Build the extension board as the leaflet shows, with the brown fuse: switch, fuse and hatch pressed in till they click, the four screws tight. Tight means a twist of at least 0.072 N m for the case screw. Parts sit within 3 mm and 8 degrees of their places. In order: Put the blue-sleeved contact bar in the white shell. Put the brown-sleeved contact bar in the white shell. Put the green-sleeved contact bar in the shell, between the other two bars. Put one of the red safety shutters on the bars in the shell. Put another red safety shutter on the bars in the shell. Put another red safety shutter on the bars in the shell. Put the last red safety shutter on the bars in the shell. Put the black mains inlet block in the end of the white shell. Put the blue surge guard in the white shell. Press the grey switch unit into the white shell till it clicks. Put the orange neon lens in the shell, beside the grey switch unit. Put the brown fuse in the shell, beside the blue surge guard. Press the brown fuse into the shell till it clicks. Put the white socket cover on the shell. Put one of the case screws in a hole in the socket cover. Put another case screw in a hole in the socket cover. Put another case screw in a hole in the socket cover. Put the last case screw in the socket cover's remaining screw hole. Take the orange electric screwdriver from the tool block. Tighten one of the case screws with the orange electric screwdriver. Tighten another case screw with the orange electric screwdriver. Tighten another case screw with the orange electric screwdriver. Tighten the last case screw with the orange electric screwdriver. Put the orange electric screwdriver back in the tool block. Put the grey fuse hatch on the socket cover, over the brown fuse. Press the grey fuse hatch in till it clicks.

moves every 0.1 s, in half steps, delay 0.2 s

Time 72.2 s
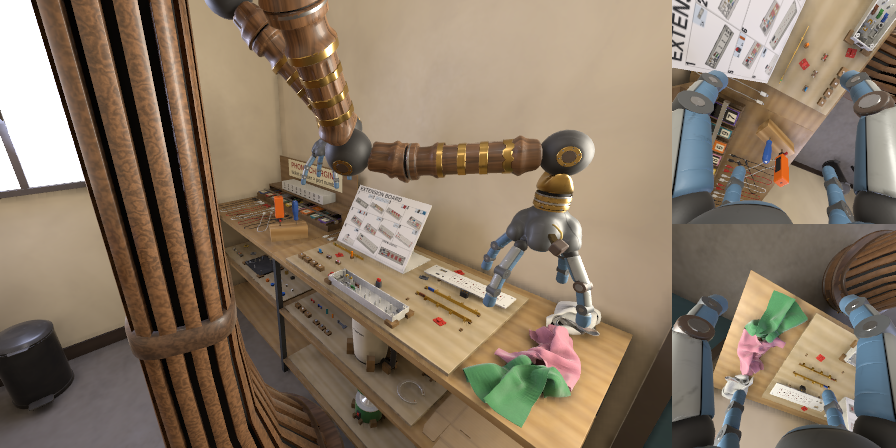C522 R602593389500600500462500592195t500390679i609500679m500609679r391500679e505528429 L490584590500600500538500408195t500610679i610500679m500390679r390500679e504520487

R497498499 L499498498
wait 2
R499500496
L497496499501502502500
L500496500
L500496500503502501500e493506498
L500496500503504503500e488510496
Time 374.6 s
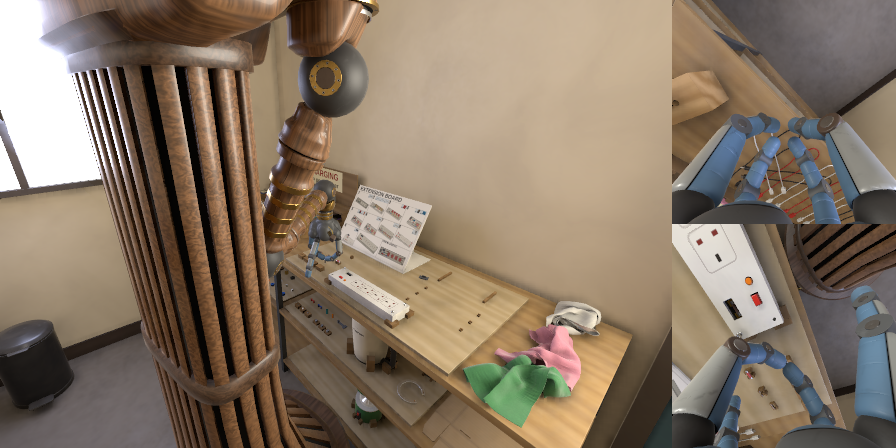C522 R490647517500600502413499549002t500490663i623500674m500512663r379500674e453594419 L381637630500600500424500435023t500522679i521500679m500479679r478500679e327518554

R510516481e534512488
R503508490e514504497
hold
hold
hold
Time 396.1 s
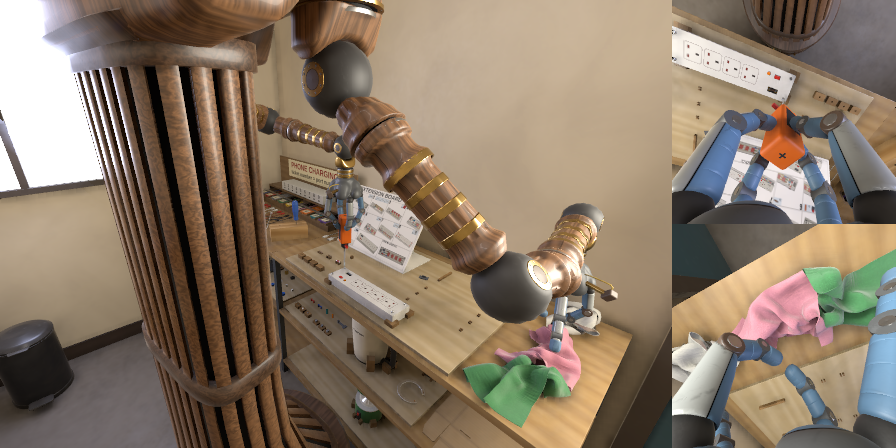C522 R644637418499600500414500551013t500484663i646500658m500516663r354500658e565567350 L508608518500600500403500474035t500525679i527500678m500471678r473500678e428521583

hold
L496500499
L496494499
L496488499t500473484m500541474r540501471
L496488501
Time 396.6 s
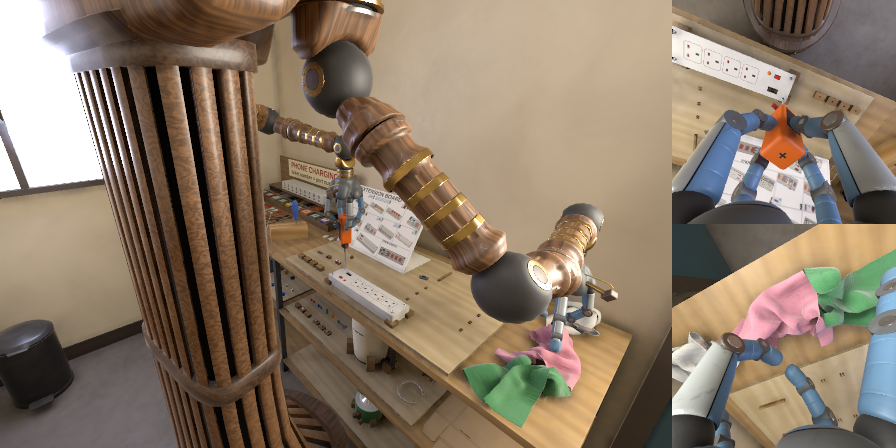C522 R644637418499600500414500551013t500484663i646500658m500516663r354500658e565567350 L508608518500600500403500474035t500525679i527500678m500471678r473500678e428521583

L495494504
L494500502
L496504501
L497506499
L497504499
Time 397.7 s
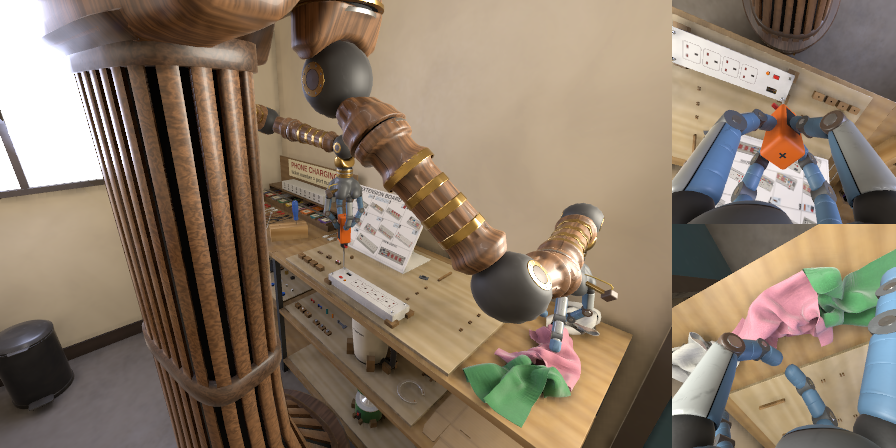C522 R644637418499600500414500551013t500484663i646500658m500516663r354500658e565567350 L507608518500600500403500474035t500525679i527500678m500471678r473500678e427521583

L499498492
L498498494e508496499
L497500497e504496501
L497502499e502500499
L497504499e502502499
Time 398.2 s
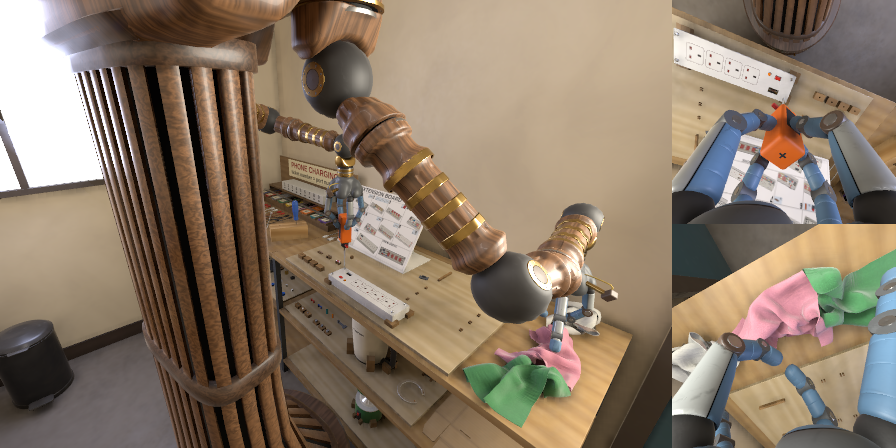C522 R644637418499600500414500551013t500484663i646500658m500516663r354500658e565567350 L508607517500600500403500474035t500525679i527500678m500471678r473500678e429520583

L497504499
L497502499
hold
hold
L496502499
L496504499
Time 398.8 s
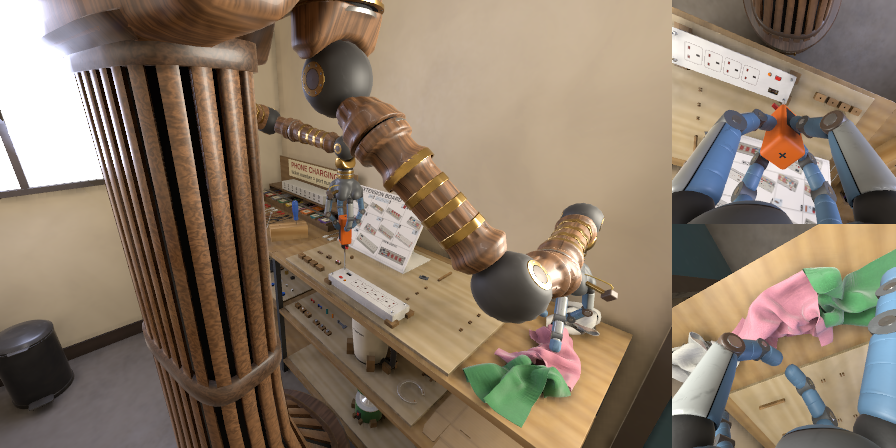C522 R644637418499600500414500551013t500484663i646500658m500516663r354500658e565567350 L508609517500600500403500474035t500525679i527500678m500471678r473500678e429521583

L496506501
L498508501
hold
hold
L496508501
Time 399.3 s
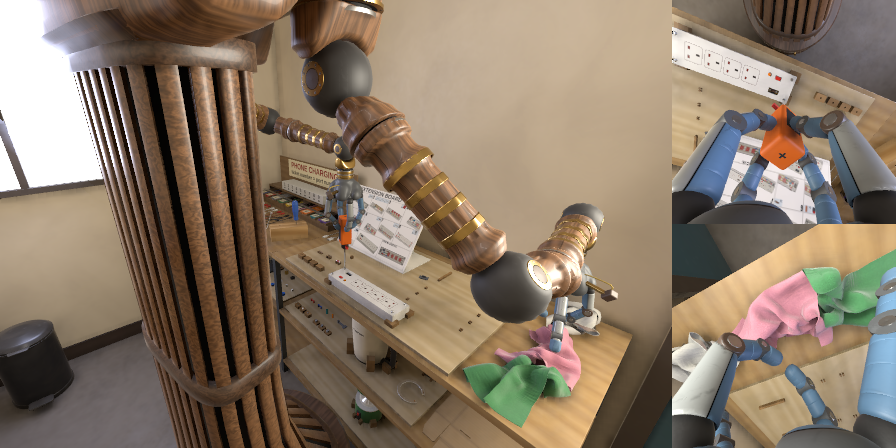C522 R644637418499600500414500551013t500484663i646500658m500516663r354500658e565567350 L508609517500600500403500474035t500525679i527500678m500471678r473500678e429521583

hold
hold
hold
hold
hold
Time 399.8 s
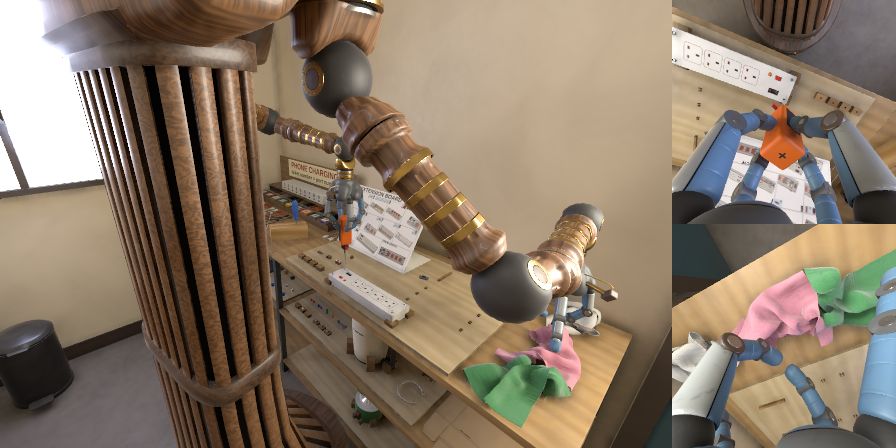C522 R644637418499600500414500551013t500484663i646500658m500516663r354500658e565567350 L508609517500600500403500474035t500525679i527500678m500471678r473500678e429521583

hold
L496508499
hold
hold
hold
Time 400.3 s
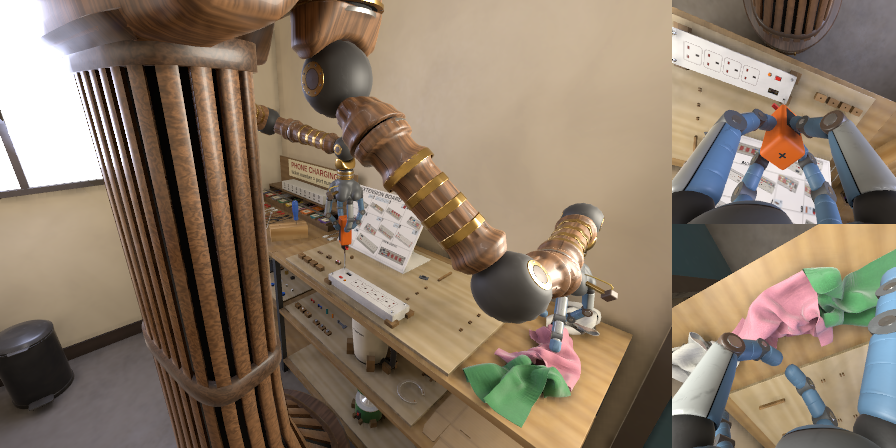C522 R644637418499600500414500551013t500484663i646500658m500516663r354500658e565567350 L508610517500600500403500474035t500525679i527500678m500471678r473500678e429521583

hold
hold
hold
hold
L496508501
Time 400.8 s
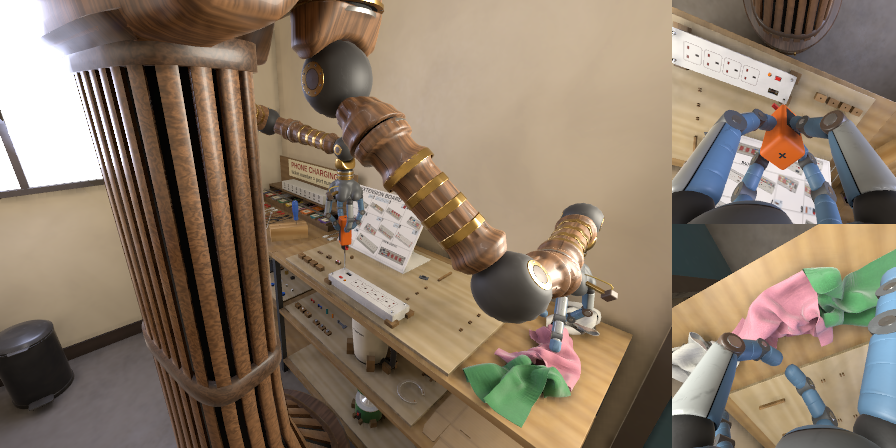C522 R644637418499600500414500551013t500484663i646500658m500516663r354500658e565567350 L508610517500600500403500474035t500525679i527500678m500471678r473500678e429521583

hold
hold
hold
hold
hold
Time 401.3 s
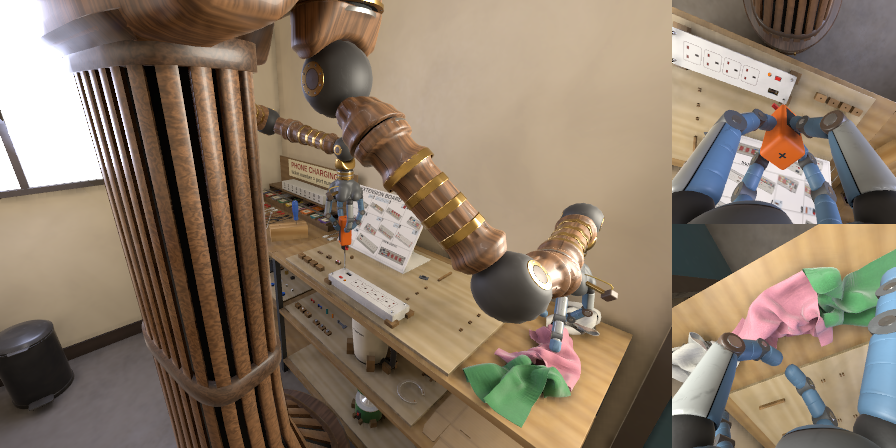C522 R644637418499600500414500551013t500484663i646500658m500516663r354500658e565567350 L508610517500600500403500474035t500525679i527500678m500471678r473500678e429521583

L497508499
hold
hold
hold
Lt500473485i459501471m500540475r540502472
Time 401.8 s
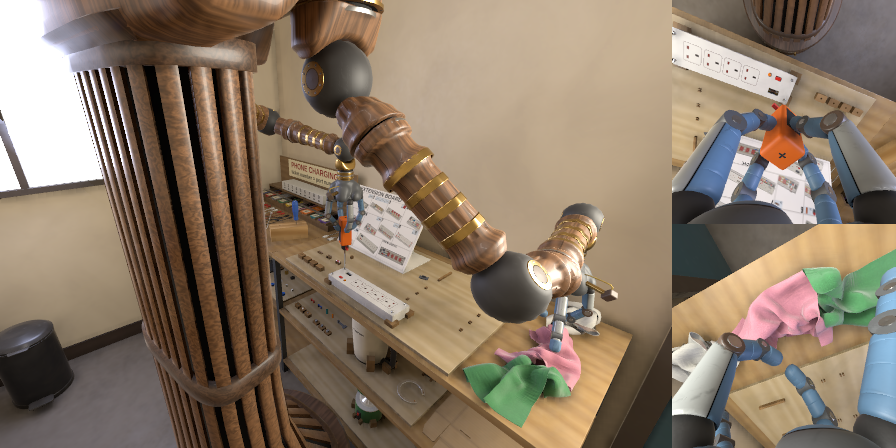C522 R644637418499600500414500551013t500484663i646500658m500516663r354500658e565567350 L508610517500600500403500474035t500525679i527500678m500471678r473500677e429522583

hold
L496508501
hold
hold
R498498501 Lm505540475r541498470
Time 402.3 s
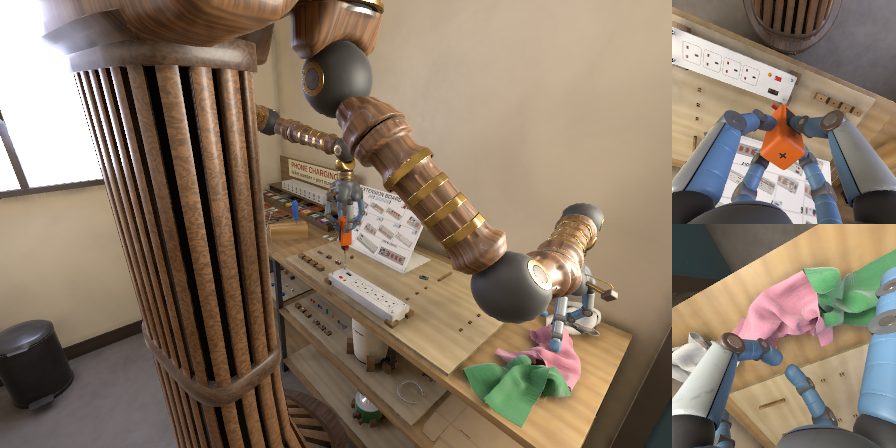C522 R644637418499600500414500551013t500484663i646500658m500516663r354500658e565567350 L508610517500600500403500474035t500525679i527499678m499471678r473501678e429522583

Li462506472m509540475
Li464509473m514540476r544492470
Li465511473m517540475r544490469
hold
Lt499473484i465512473m518540475r544489469
Lt499473484i465513473m519540475r544488469
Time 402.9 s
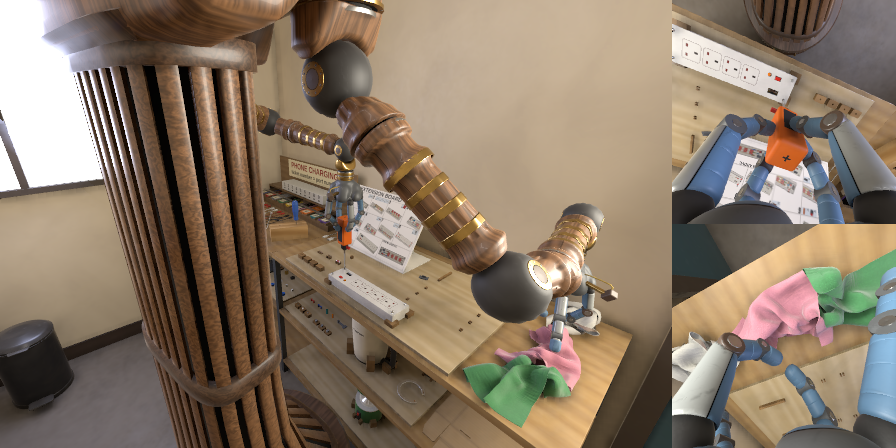C522 R644637418499600500414500551013t500484663i646500658m500516663r354500658e565567350 L508610517499600500404499472034t500525679i523494676m490472678r470506678e429522582

Lt499473484i465514473m520540475r545487469
Lt499473485i465515473
L497504499499502498500t498473485m521540475r545486469
L497502499499498498500t498473485i464516473
L497500499497492499500t498473484m522540474r545485468
L497498499497486499500t498473484i464517472
L497496499499482498500t498472484r544485468
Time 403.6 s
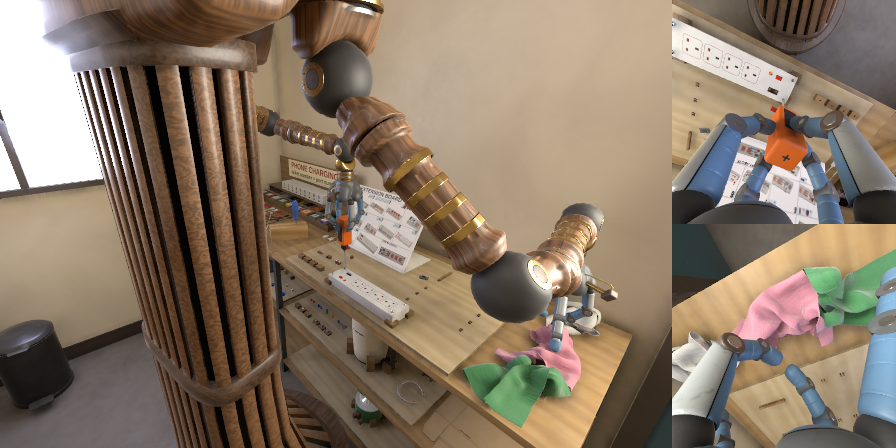C522 R644637418499600500414500551013t500484663i646500658m500516663r354500658e565567350 L508610517500600500406500467034t500525679i524496677m492471678r470505678e429523582

L497496497500480500500t498472484
L496494495500478500500t498472484m516540474e501506497
L496494495500478500500t498472484
L497494497500478500500t498472484m511540475
L497494497500480500500t498472484i459509470m508540475r540492470
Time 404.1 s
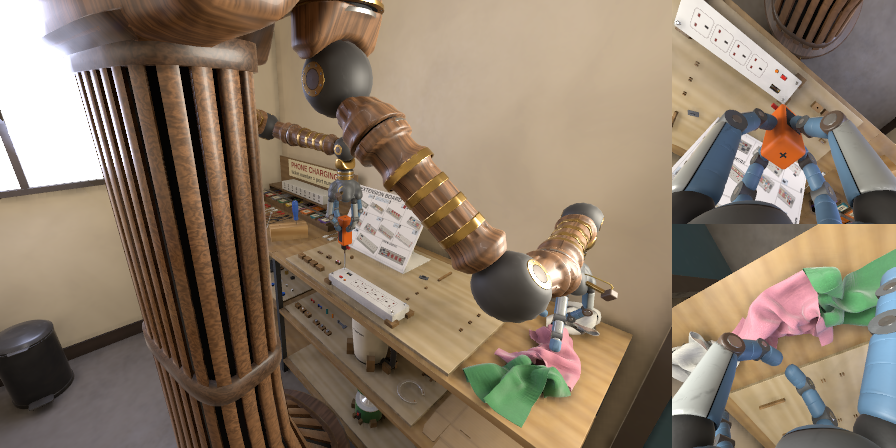C522 R644637418499600500414500551013t500484663i646500658m500516663r354500658e565567350 L508610517500600500416500446035t500526679i528501678m502471678r473499677e427526582

L497494499500480500500t498472484m505539475r538494471
L497496499500482500500t498472484i457506470m502539476r537496472
L497494499502486499500t498473484i457504470m499539476r536498473
L497490499502488499500t498473484i456502470m496539476r535500474
L497488499500492500500t498473484i456500470m494539476e507492502
